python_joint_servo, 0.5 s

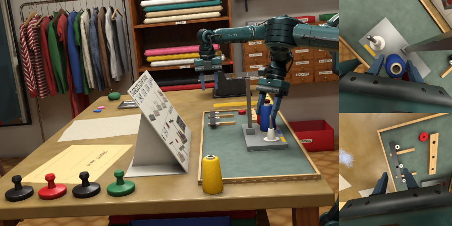R joints 96 43 -93 66 -87 93 -67, 570 -328 153, -1 -1 -100, -100 -1 1, 42. L joints 102 -3 -106 102 -96 88 -40, 377 -42 98, 30 22 -93, 59 -81 0, 60. Torso joints 429. Base. Camera 539 1387 476, 12 -96 -24, -99 -10 -10
right.servo_j([1.675, 0.750, -1.630, 1.156, -1.512, 1.625, -1.173])
right.gripper.move(0.042)
left.servo_j([1.787, -0.050, -1.856, 1.783, -1.667, 1.536, -0.690])
left.gripper.move(0.060)
torso.move(0.429)
base.move(0.000, 0.000, 0.000)

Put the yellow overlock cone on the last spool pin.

left.servo_j([1.856, -0.054, -1.768, 1.799, -1.582, 1.604, -0.689])
